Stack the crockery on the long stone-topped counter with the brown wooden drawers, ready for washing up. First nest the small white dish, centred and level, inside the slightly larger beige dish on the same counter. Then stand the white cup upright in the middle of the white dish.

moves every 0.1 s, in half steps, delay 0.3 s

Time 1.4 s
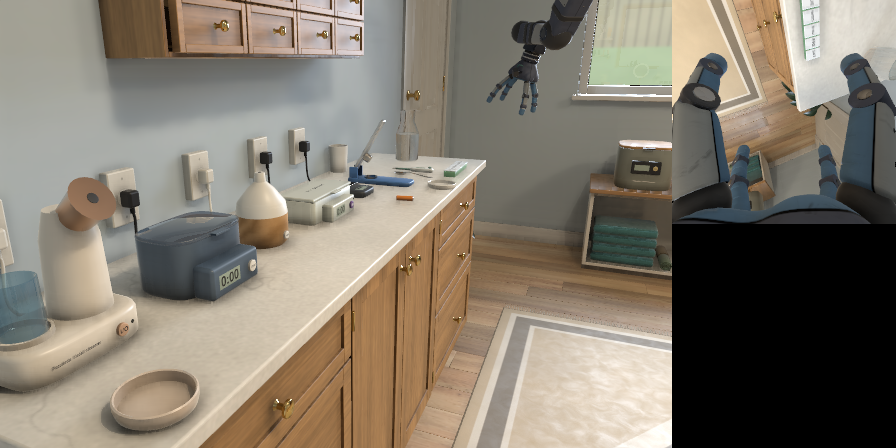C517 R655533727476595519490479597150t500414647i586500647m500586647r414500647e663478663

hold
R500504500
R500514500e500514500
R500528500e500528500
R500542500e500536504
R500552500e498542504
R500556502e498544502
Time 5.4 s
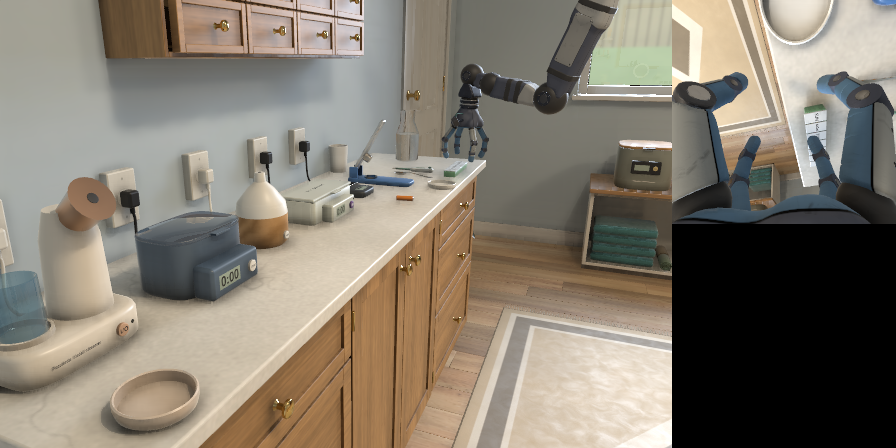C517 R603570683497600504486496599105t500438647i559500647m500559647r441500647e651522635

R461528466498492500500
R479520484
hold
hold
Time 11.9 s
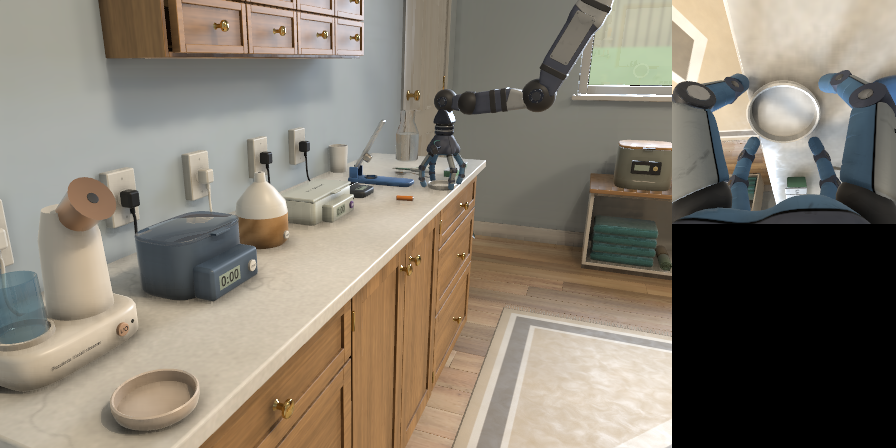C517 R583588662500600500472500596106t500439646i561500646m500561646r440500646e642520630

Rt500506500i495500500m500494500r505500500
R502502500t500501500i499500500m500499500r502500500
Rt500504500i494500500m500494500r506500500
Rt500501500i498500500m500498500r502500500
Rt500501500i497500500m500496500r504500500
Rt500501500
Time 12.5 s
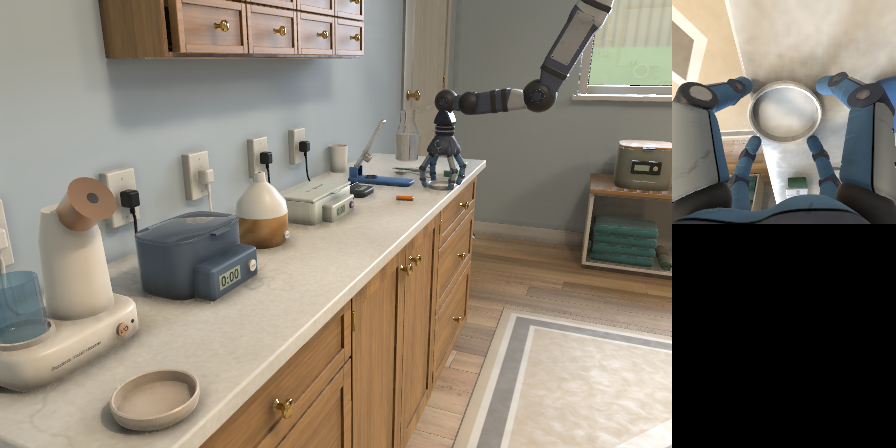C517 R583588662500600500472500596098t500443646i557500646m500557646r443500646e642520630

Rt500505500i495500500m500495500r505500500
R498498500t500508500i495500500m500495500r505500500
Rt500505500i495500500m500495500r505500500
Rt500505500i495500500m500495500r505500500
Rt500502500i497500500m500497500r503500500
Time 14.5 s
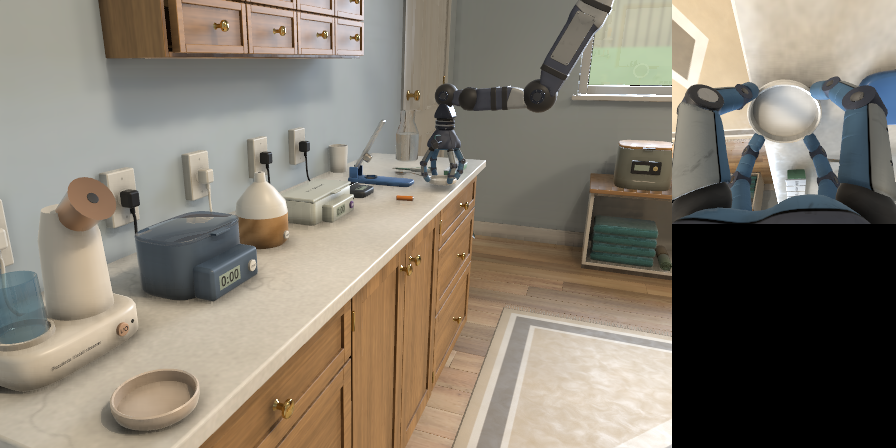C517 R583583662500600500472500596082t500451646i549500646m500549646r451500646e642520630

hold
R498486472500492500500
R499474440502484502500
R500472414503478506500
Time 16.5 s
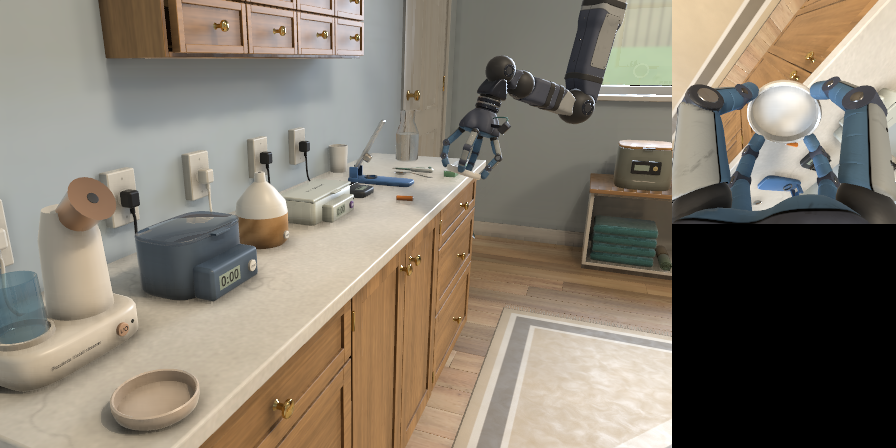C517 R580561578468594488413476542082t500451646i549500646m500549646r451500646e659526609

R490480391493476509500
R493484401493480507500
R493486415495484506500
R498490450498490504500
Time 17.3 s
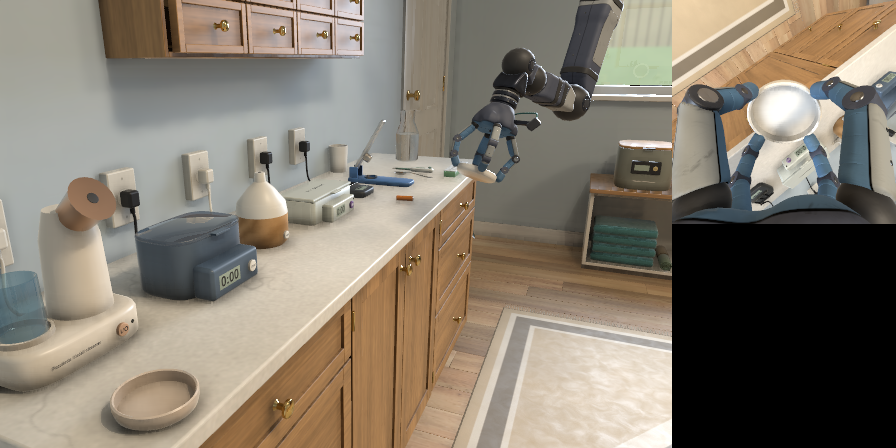C517 R578554540463588472407466517082t500451646i549500646m500549646r451500646e650523597

B501503500
B502508500
B503514500
B505519500
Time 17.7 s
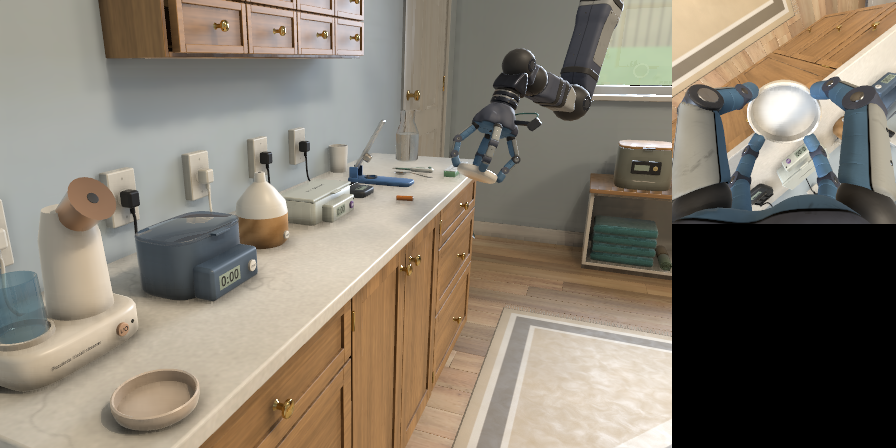C517 R578554540463588471407467518082t500451646i549500646m500549646r451500646e650523597

B506525500
B508530500
B509535500
B510540500
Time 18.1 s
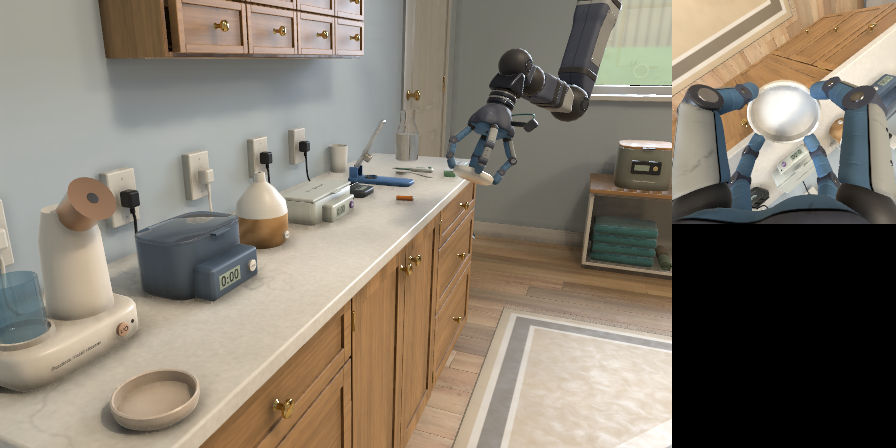C517 R574554535463588471407467517082t500451646i549500646m500549646r451500646e647523593

B511544500
B512549500
B513553500
B514556501
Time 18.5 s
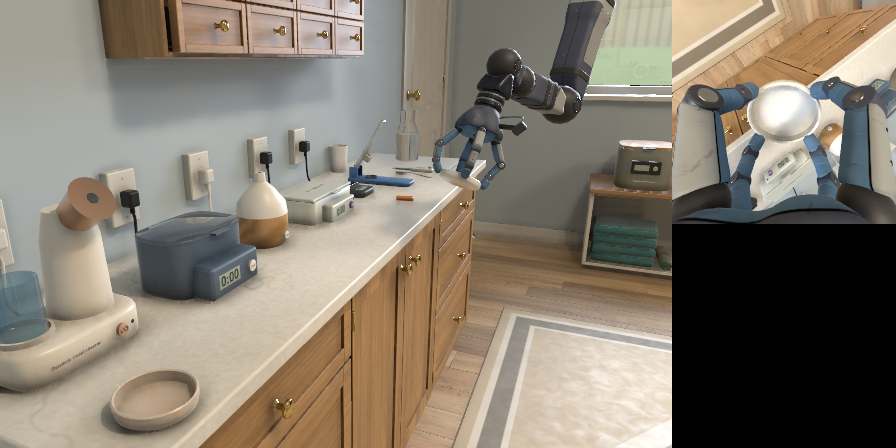C517 R563554522463588471407467518082t500451646i549500646m500549646r451500646e637523581

B515559501
B516563500
B517566500
B517568500
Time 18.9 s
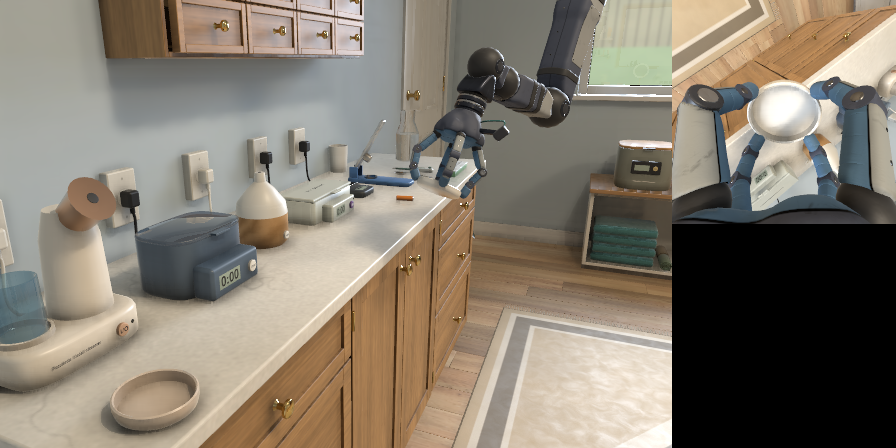C517 R548554503463588471407467517082t500451646i549500646m500549646r451500646e622523563

B517569500
R500500500 B518570500
B518571500
B518572500
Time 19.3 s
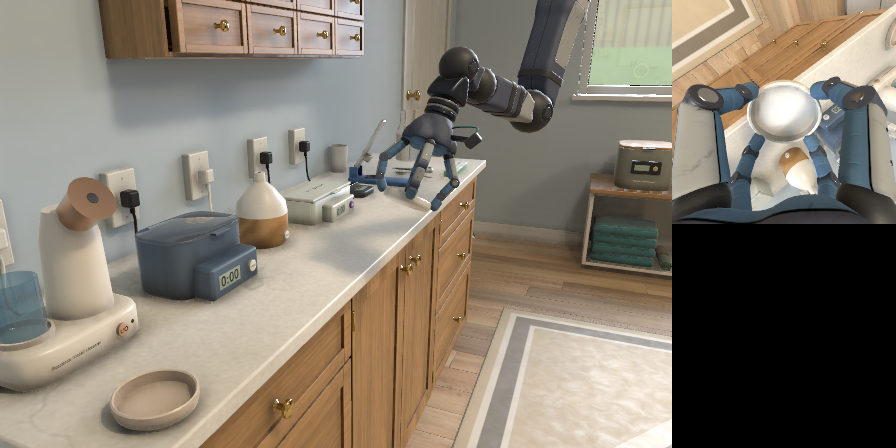C517 R529554480463588471407467517082t500451646i549500646m500549646r451500646e603523540

B518572501
B518571501
B518570500
B517569500
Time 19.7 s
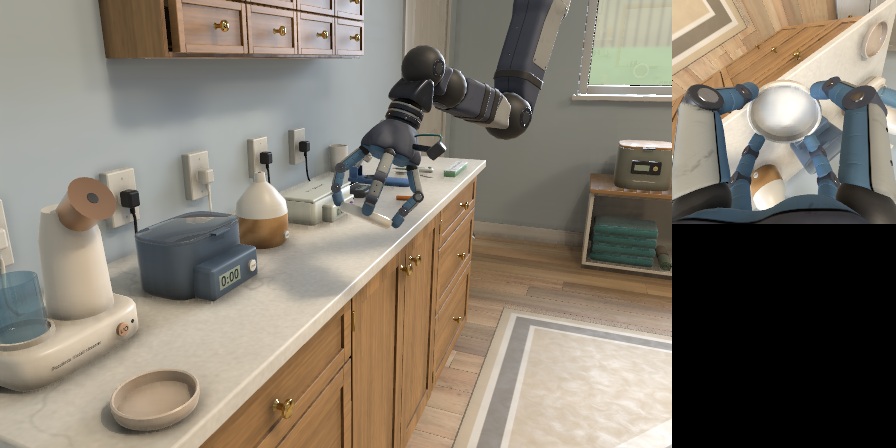C517 R508554455463588471407467517082t500451646i549500646m500549646r451500646e583523516

B517567500
B516564500
B516562500
B515559500
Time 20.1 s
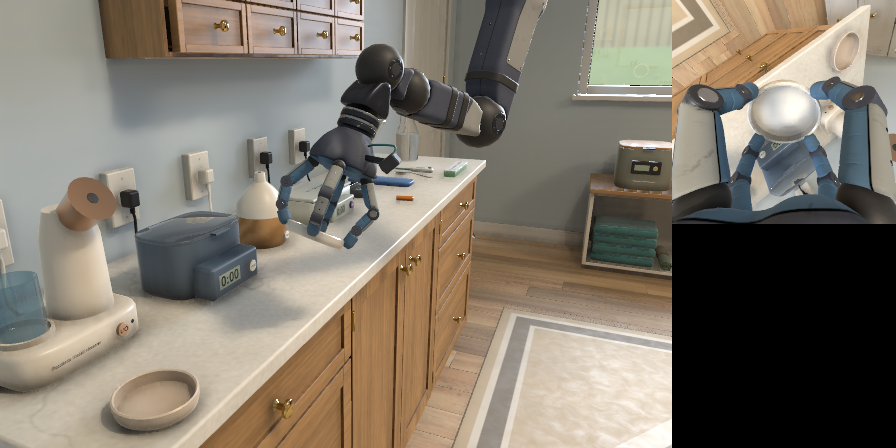C517 R488554431463588471407467517082t500451646i549500646m500549646r451500646e563523491

B514556500
B513552500
B512548501
B511543501
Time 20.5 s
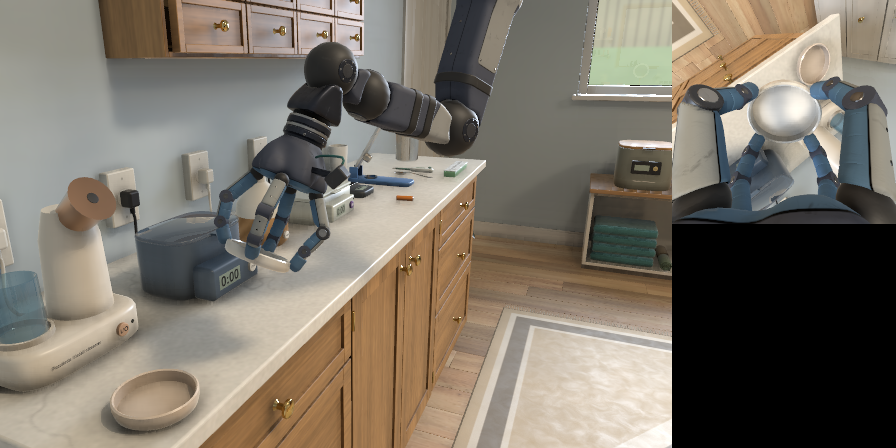C517 R470554410463588471407467517082t500451646i549500646m500549646r451500646e545523470

B510539500
B508534500
B507529500
B506523500
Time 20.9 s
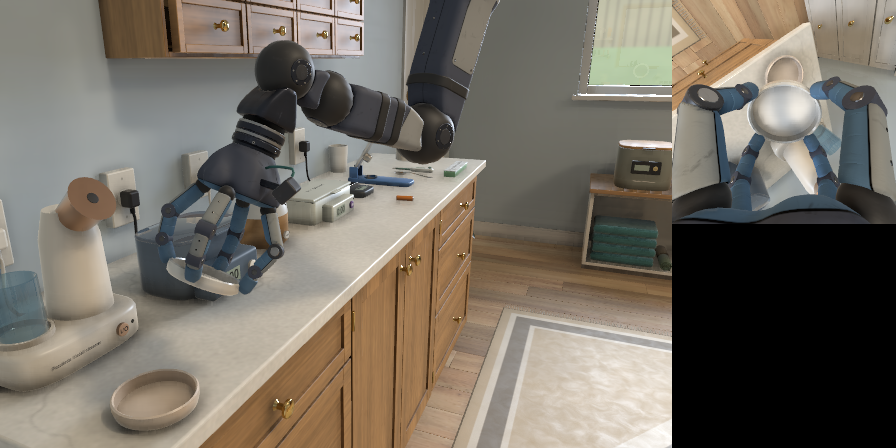C517 R457554394463588471407467517082t500451646i549500646m500549646r451500646e531523453

B505512500
hold
B501498500
hold
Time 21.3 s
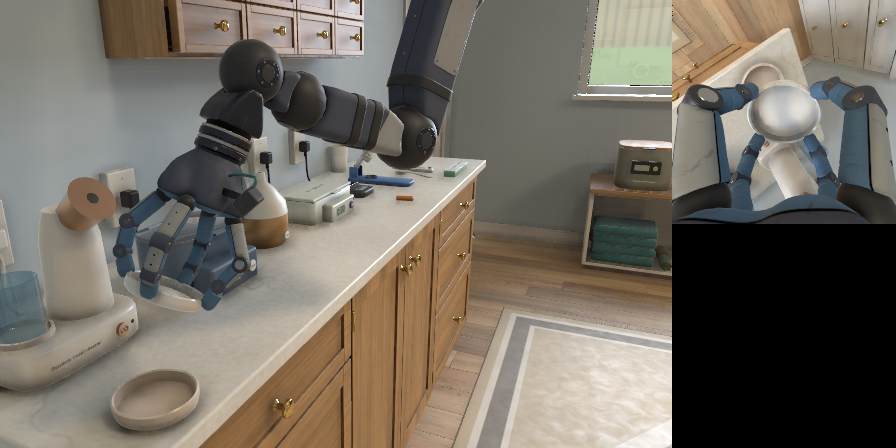C517 R450554384463588471407467517082t500451646i549500646m500549646r451500646e522523442

hold
hold
hold
R500508500e500508500
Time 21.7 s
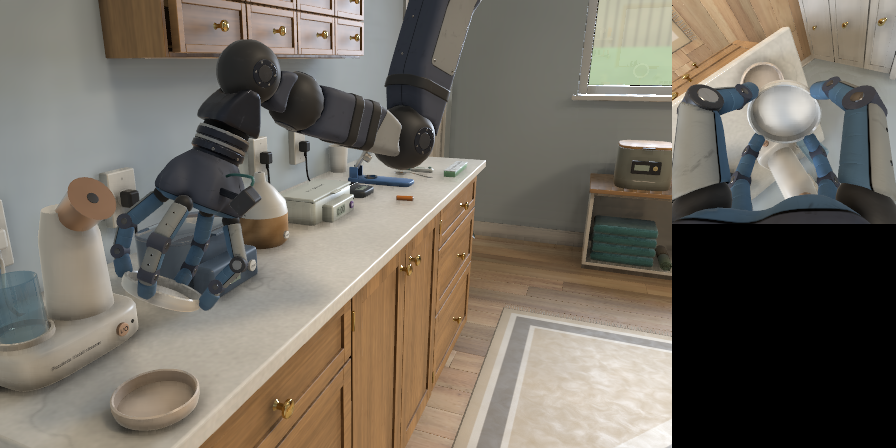C517 R450554385463588471407467517082t500451646i549500646m500549646r451500646e522523442

R500524500e500524500
R500540500e500538500
R500550500e502544502
R500550500e502544502
R500544500e502542500
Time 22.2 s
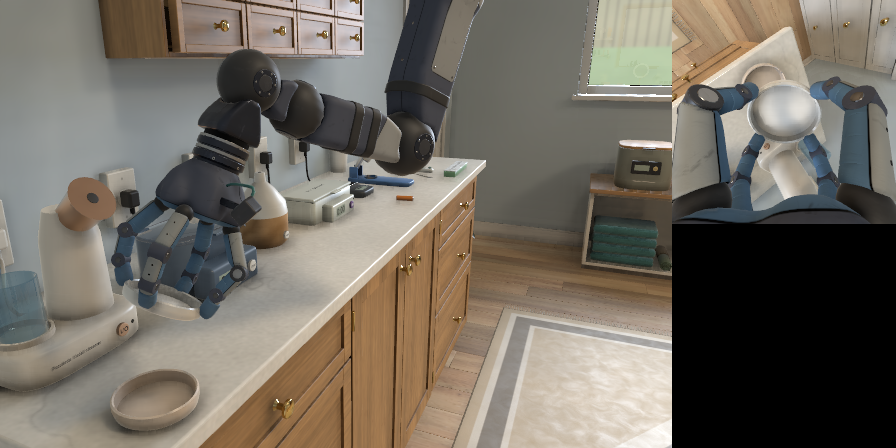C517 R449558385463588471407467517082t500451646i549500646m500549646r451500646e522525442

R500532500e498540498
R500516500e496528498
hold
hold
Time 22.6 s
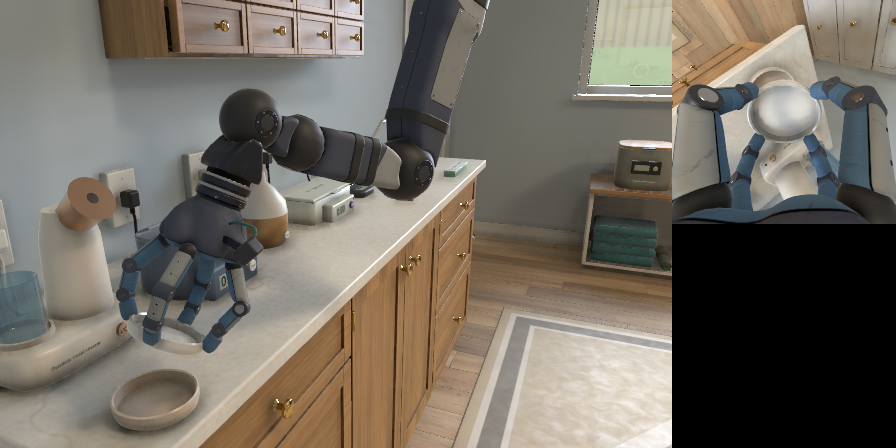C517 R449568385463588471407467517082t500451646i549500646m500549646r451500646e522534442

R500500500
hold
R500500500502500498500
R492500495509500489500
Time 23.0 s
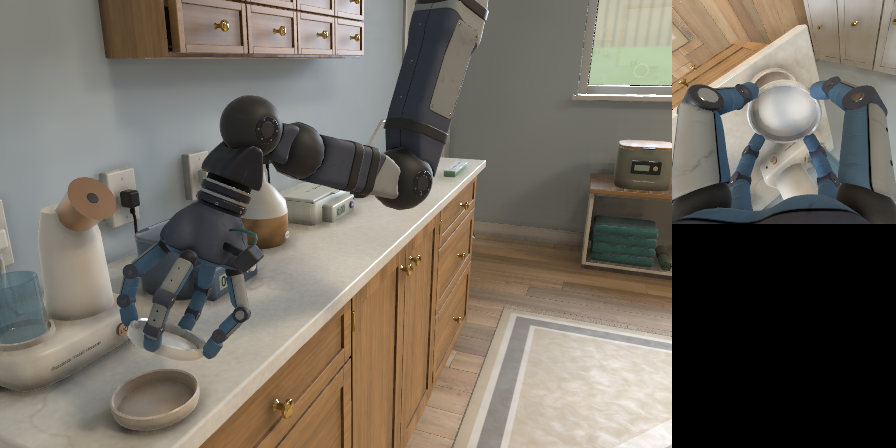C517 R449569385463588471407467517082t500451646i549500646m500549646r451500646e522538442

R483498490518500478500
R479492488523502472500
R482488494523502468500
R482488500523502468500
R480490500523502470500
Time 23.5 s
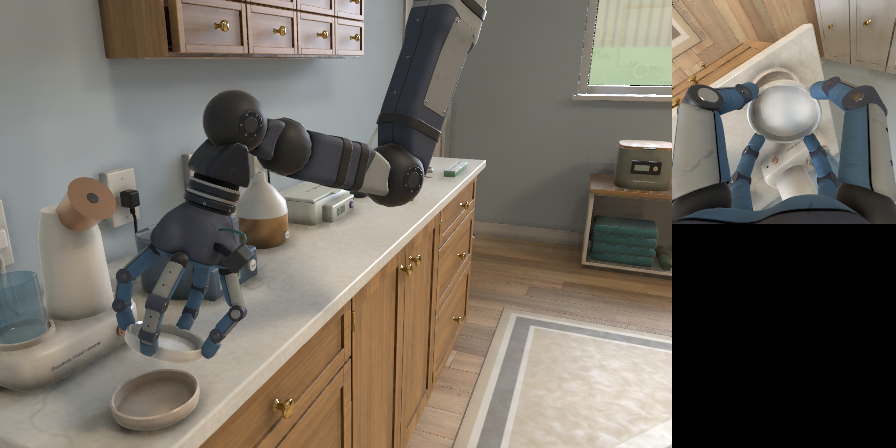C517 R448569384470593477405473515082t500451646i549500646m500549646r451500646e516535437

R478502502518504478500
R478514504511504485500
R486514505505502492500
R494504501502502498500
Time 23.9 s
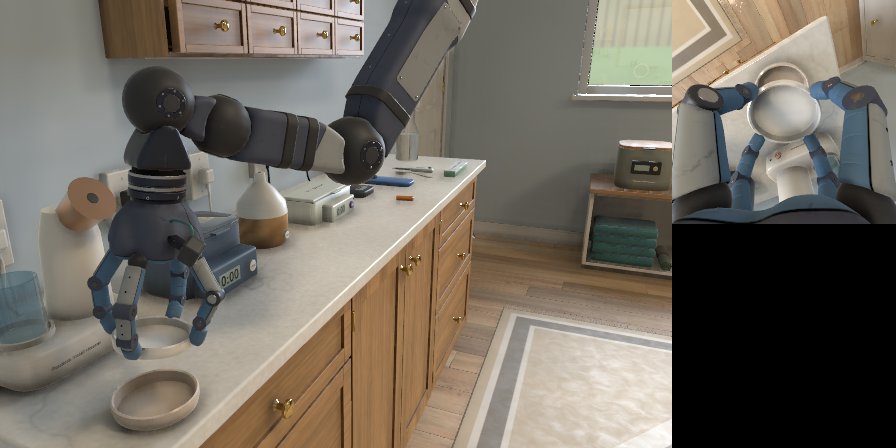C517 R445567384493600495401493514082t500451646i549500646m500549646r451500646e500523427

hold
R500500498500500500500
hold
hold
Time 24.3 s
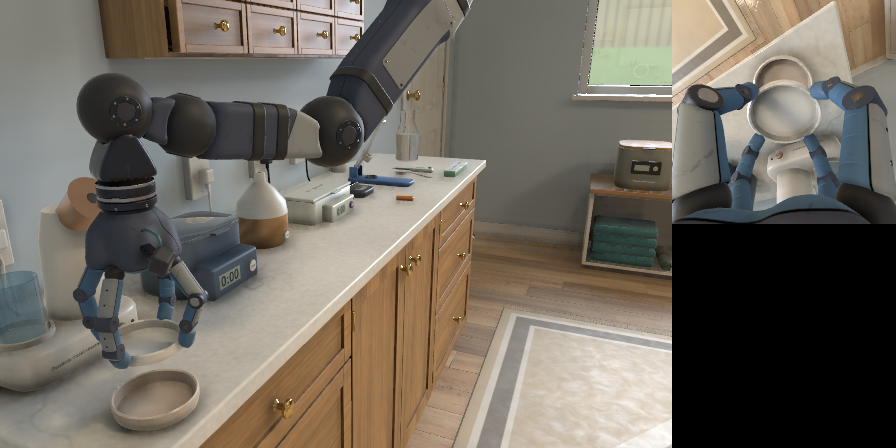C517 R442569385500600500401500516082t500451646i549500646m500549646r451500646e495518424

R507528495500498500500
R511556489500496500500
R511560493
R502548498
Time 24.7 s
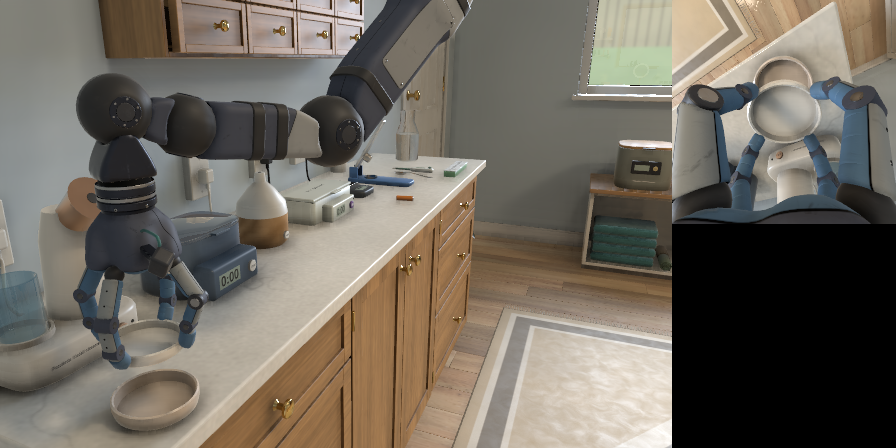C517 R442570385500600500401500516082t500451646i549500646m500549646r451500646e495518424

R500534500
R500522500
R500514500
R500512500
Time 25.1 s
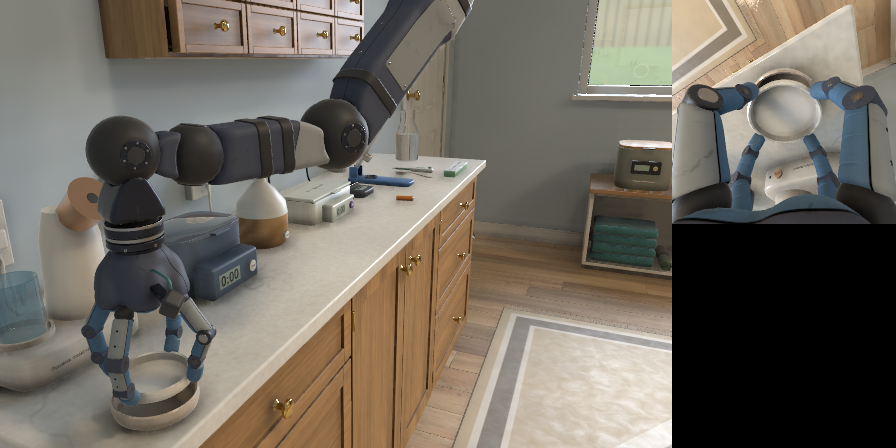C517 R443581383500600501401500514082t500451646i549500646m500549646r451500646e496519424

R500508500
hold
hold
Rt500504499i494500499m500493499r507500499
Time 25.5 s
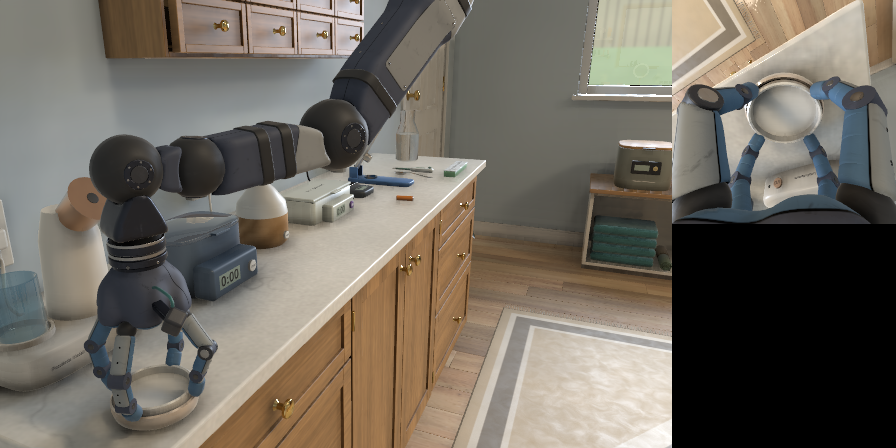C517 R443585383500600500401500514082t500451646i549500646m500549646r451500646e496519424

Rt500501500i499500500m500500501r501500500
Rt500499500i501500500m500501500r499500500
Rm500501500
Rt500499500i501500500m500501500r499500500
Rt500499500i501500500m500501500r499500500
Rt500495500i505500500m500505500r495500500
Rt500490500i510500500m500510500r490500500
Rt500487500i513500500m500514500r488500500
R500502500t500493500i507500500m500507500r493500500
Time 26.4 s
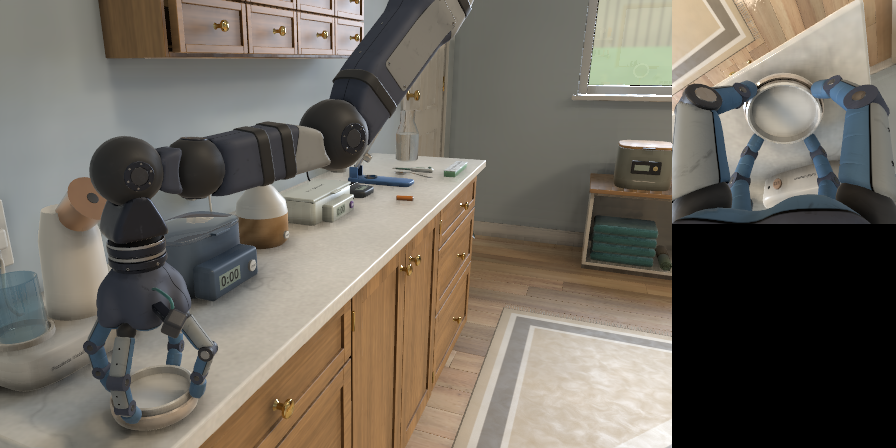C517 R443585383500600500401500514086t500449646i551500646m500551647r449500646e496519424

Rt500499500i502500500m500502500r498500500
Ri499500500
R500490500
R500474500m500499500
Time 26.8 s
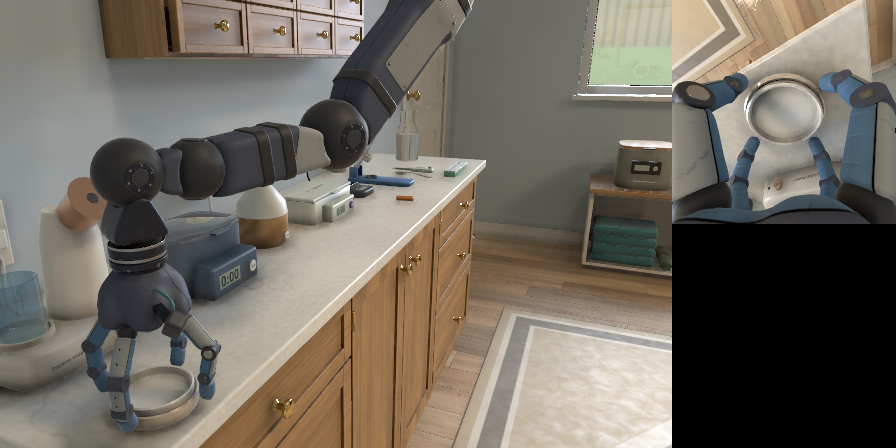C517 R443585383500600500401500514109t500437647i562500646m500563647r439500646e496519424

R500462500
R500454500
R500460500
R500480500
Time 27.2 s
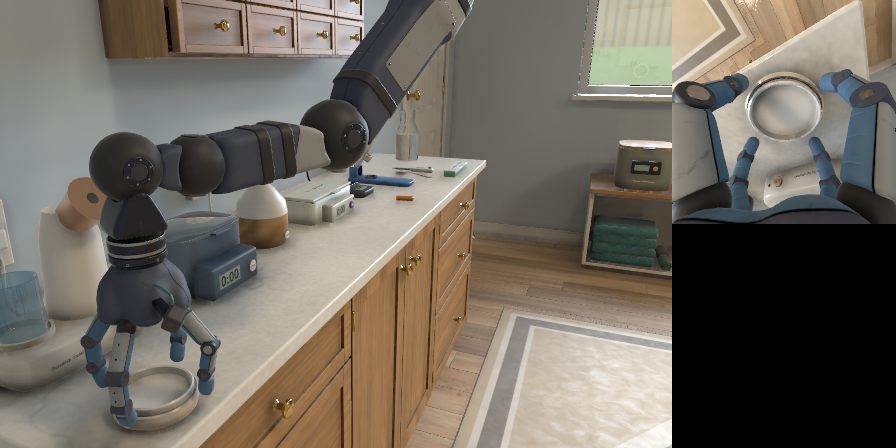C517 R443583383500600500401500514107t500439647i562500646m500562647r439500647e496519424

hold
hold
R519482512493500507500
R538462525489500515500
